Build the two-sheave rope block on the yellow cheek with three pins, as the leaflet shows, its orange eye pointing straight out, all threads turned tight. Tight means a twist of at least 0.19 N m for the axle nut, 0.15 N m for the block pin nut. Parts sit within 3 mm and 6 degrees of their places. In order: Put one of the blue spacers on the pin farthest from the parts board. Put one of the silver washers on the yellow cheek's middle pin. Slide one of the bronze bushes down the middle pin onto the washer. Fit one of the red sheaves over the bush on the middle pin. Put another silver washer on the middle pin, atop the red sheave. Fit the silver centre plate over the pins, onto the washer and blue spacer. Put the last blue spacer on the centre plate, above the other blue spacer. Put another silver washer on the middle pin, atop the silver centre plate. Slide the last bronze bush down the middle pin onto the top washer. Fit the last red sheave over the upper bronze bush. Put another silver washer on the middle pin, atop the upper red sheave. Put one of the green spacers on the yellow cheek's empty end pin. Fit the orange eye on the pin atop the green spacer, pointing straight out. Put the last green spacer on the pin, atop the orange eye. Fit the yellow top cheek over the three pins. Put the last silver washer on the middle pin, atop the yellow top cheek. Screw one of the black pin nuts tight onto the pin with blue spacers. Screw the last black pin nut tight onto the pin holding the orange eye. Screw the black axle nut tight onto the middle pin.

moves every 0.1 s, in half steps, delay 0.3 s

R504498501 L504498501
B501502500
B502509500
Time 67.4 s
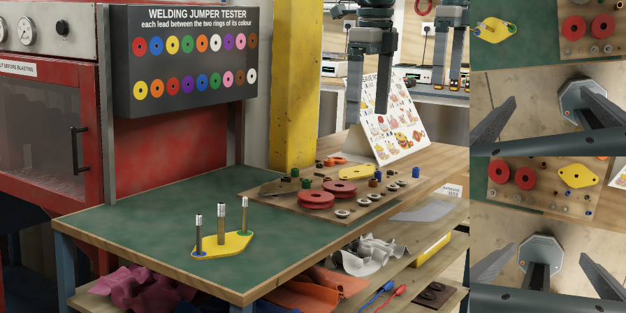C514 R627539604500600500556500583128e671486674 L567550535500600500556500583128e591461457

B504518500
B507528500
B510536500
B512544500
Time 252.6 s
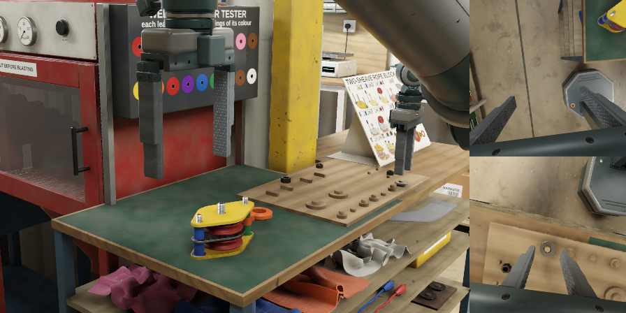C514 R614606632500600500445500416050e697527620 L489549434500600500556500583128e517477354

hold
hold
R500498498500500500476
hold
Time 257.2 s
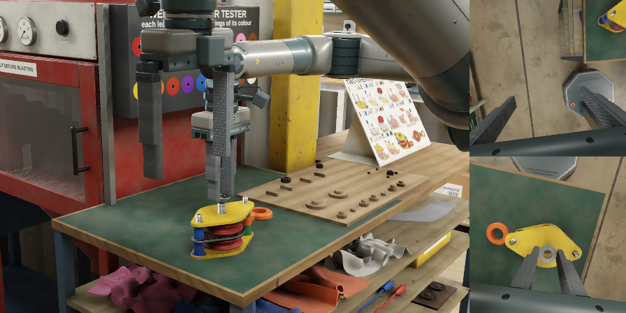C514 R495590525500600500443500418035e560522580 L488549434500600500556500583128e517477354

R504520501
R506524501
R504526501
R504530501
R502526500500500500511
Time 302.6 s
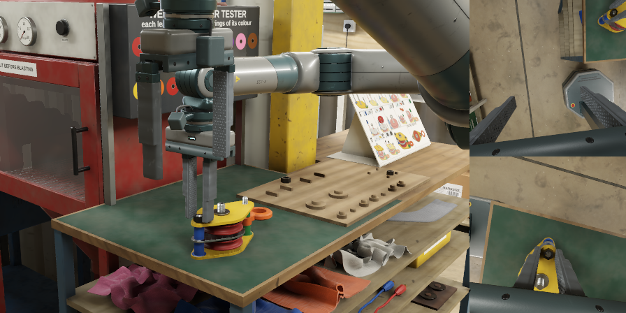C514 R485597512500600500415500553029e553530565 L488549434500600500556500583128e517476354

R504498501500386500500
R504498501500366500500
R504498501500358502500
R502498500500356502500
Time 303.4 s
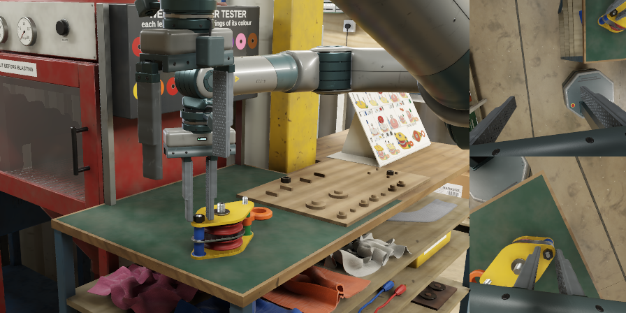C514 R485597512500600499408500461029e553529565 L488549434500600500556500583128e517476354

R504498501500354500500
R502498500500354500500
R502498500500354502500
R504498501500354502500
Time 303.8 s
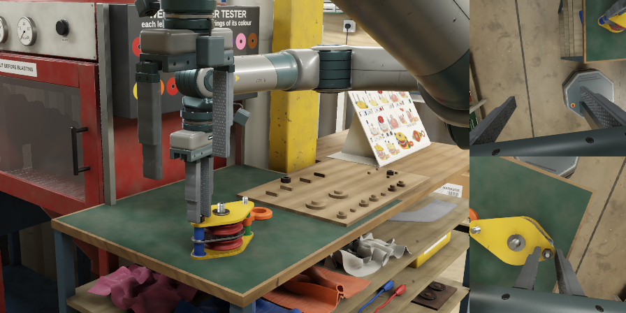C514 R485597512500600500473500404029e552528565 L488549434500600500556500583128e517476354

R504498501500354502500
R504498501500354500500
R504498501500354500500
R502498500500354500500
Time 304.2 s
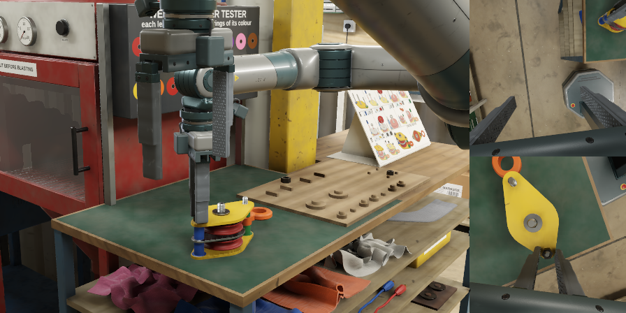C514 R485597512500600500551500414029e553527565 L488549434500600500556500583128e517476354

R502498500500352502500
R502498500500352502500
R504498501500354502500
R504498501500354500500
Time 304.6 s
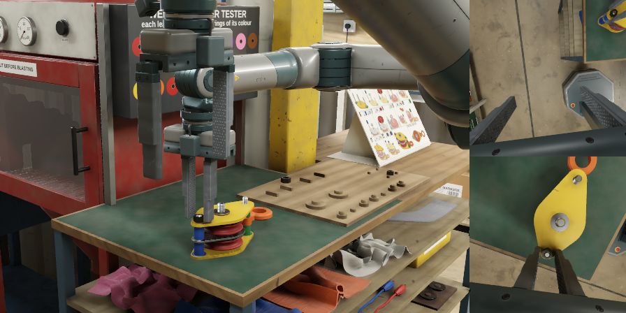C514 R485597512500600500597499477029e552527565 L488549434500600500556500583128e517476354

R504498501500354500500
R502498500500354500500
R502498500500358500500
R504496501500376500500
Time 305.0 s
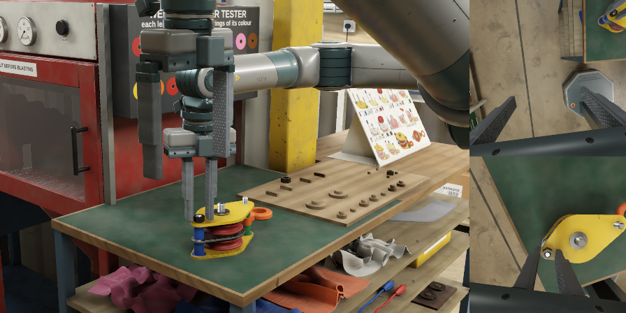C514 R485597512500600499584500555029e553526566 L488549434500600500556500583128e517476354

R504496501500402500500
R504496501500438502500
R504498501500468502500
hold
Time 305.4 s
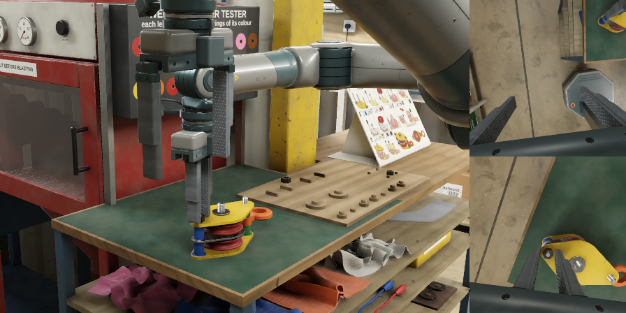C514 R485597512501600499524500597029e552526565 L488549434500600500556500583128e517476354

R502498500500496500480
hold
hold
hold
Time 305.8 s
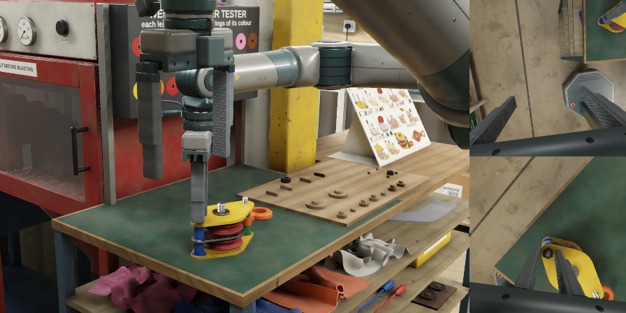C514 R485597512500600499504501600029e553526566 L488549434500600500556500583128e517476354

hold
hold
R502498500500522500500
R502498500500546500500
R502498500500582500500
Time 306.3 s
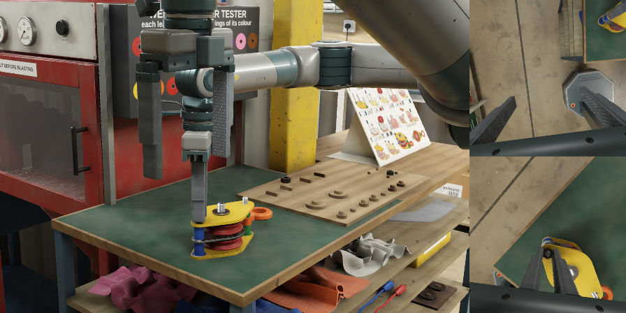C514 R485597513500600500504500600018e552526565 L488549434500600500556500583128e517476354

R502498500500610500500
R502498500500628500500
R502498500500636500500
R504498501500638500500
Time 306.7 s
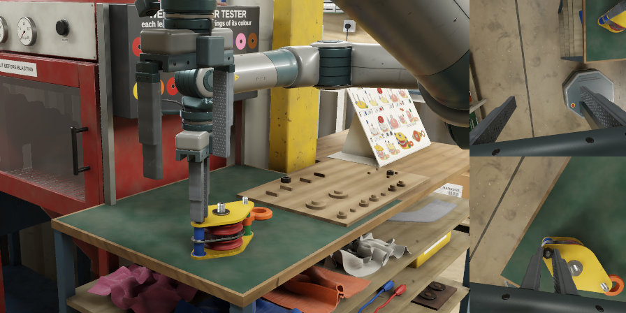C514 R485597512501600500531500595018e552526565 L488549434500600500556500583128e517476354

R504498501500640500500
R504500501500640500500e500510498
R504500501500640500500
R504500501500640500500
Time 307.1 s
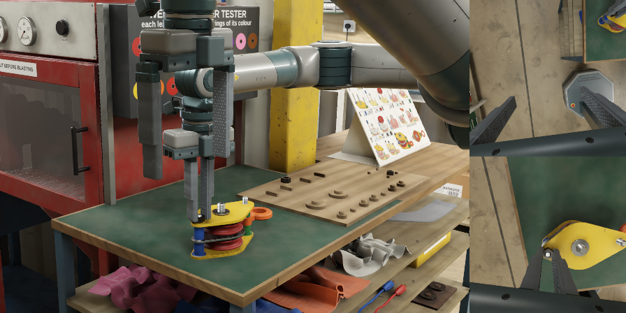C514 R485597512500600499587500550018e552526565 L488549434500600500556500583128e517476354

R504500501500640500500
R504500501500640500500
R504500501500640500500
R504500501500640498500
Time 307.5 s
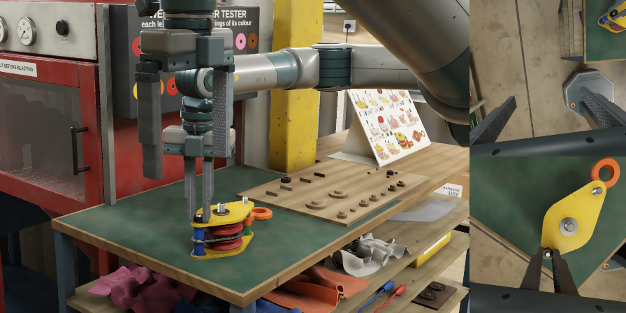C514 R485597512500600500594500466018e553527565 L488549434500600500556500583128e517476354

R506500501500640498500
R506500501500640498500
R506500501500640500500
R506500499498640500500
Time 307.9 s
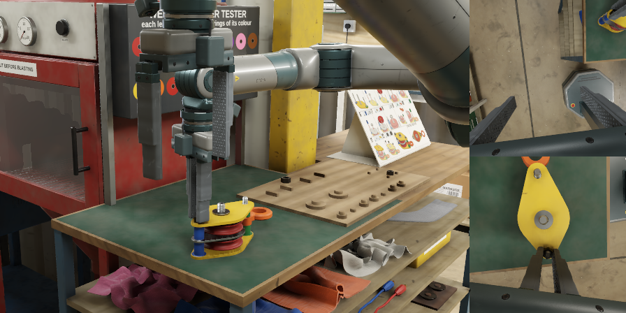C514 R485597512500600500544500410018e552527565 L488549434500600500556500583128e517476354

R506500499498640500500
R506500499498640500500
R506500499498640498500
R506500499498640498500
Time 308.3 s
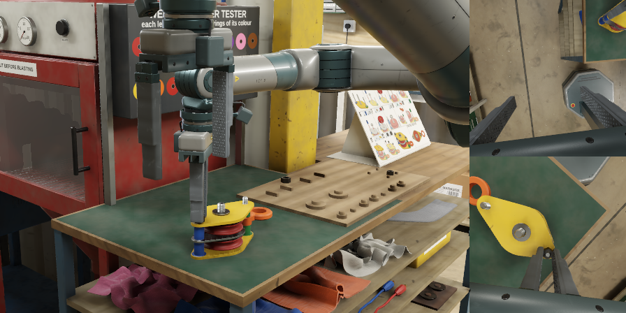C514 R485597513500600500468500405018e553528566 L488549434500600500556500583128e517476354

R506500499498640498500
R504500499500640500500
R504500499500636500500
R504500499500618500500
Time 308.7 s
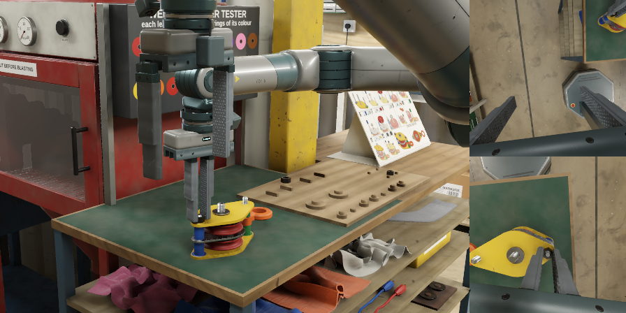C514 R485597513500600500416500446018e553528566 L488549434500600500556500583128e517476354

R504500499498594500500
R504500499498560500500
hold
hold
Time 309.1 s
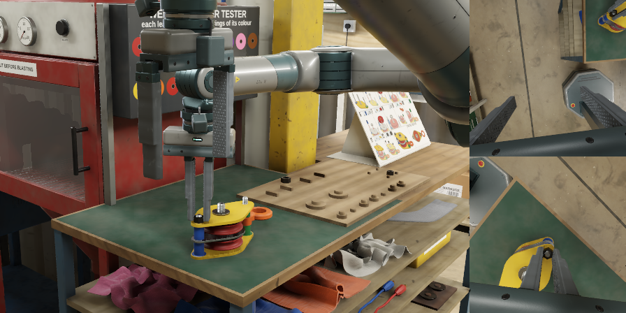C514 R485597513500600500401500513018e553529565 L488549434500600500556500583128e517476354

hold
hold
hold
R504500499500504500512
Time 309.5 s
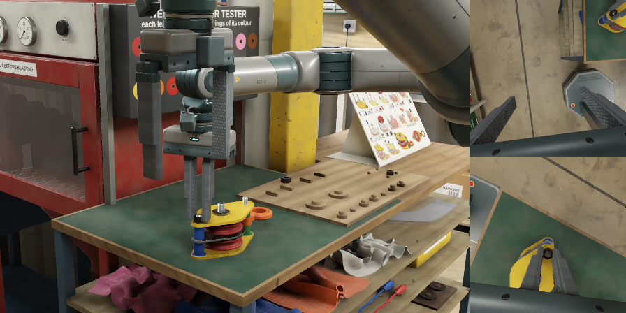C514 R485597513500600500405500531018e553529566 L488549434500600500556500583128e517476354

hold
R504500499500502500500
R502498500
R502488500
R504472503
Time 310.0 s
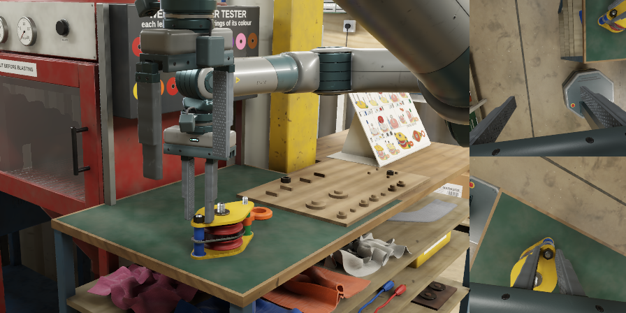C514 R485597512500600500406500533030e553529565 L488549434500600500556500583128e517476354

R514450513500496500500
R531434534500488500500
R556436562500476500500
R583454593500462500500
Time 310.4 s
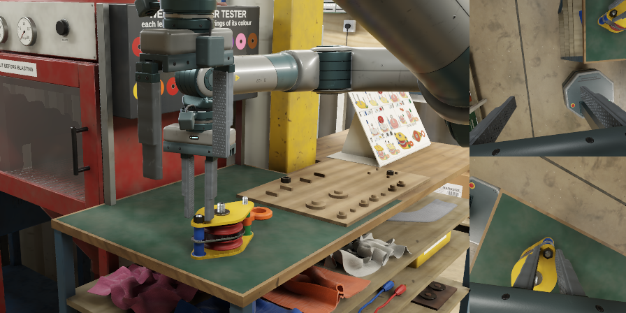C514 R486594513500600500405500533030e553528566 L488549434500600500556500583128e517476354

R604476617500454500500
R614490629500450500500
R617496632500448498500
R619500632500446498500
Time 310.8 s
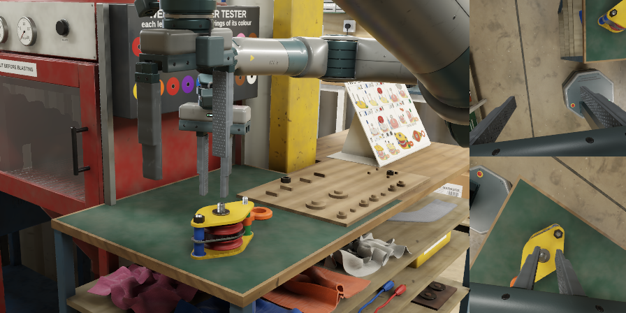C514 R496586525499600500401499516030e561523581 L488549434500600500556500583128e517476354

R619500632500446498497
R621500632500446498500
R621498634500448498500
R619498634500448498500
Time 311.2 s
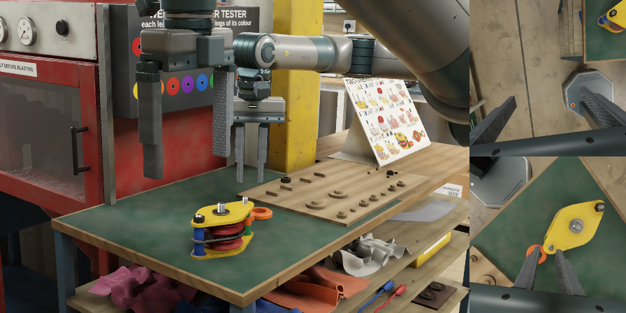C514 R512586543499600500400499491029e574524597 L488549434500600500556500583128e517476354

R619500632500448498500
R619500632500448498500
R620500630500446498500
R617500632500446498500
